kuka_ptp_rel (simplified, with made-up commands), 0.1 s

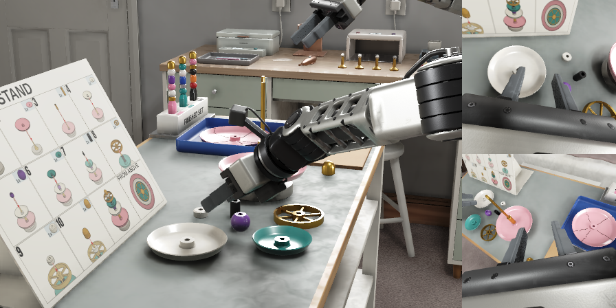R joints 108 78 -89 108 -79 56 -3, 505 -296 270, 64 42 -64, 55 -83 0, 42. L joints 98 47 -116 103 -135 31 61, 582 154 80, 69 -33 -64, -43 -90 0, 46. Torso joints 342. Base. Camera 352 1195 484, 19 -94 -30, -98 -20 0

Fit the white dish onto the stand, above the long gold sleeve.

R: PTP_REL {A1 0.60, A2 -0.18, A3 -0.09, A4 -0.35, A5 0.36, A6 0.45, A7 -0.09}
L: PTP_REL {A1 0.02, A2 0.18, A3 -0.88, A4 -0.95, A5 -0.96, A6 -0.38, A7 1.28}
SET_torso({t1 -3.7})
